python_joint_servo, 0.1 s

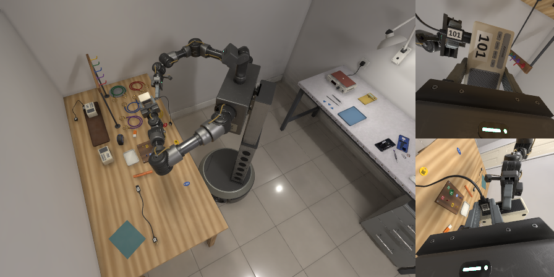R joints 88 16 -94 74 -26 47 156, 559 88 342, -32 89 -34, -12 32 94, 22. L joints 79 59 -101 120 17 -13 84, 594 166 374, 69 -73 -3, 72 68 -15, 70. Torso joints 785. Base. Camera -74 998 1450, 16 -53 -83, -94 -33 3
right.servo_j([1.532, 0.277, -1.643, 1.294, -0.446, 0.820, 2.719])
right.gripper.move(0.022)
left.servo_j([1.380, 1.033, -1.758, 2.100, 0.290, -0.229, 1.458])
left.gripper.move(0.070)
torso.move(0.785)
base.move(0.000, 0.000, 0.000)

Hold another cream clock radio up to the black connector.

right.servo_j([1.533, 0.257, -1.647, 1.260, -0.447, 0.832, 2.715])
right.gripper.move(0.000)
left.servo_j([1.379, 1.032, -1.757, 2.102, 0.293, -0.231, 1.455])
left.gripper.move(0.060)
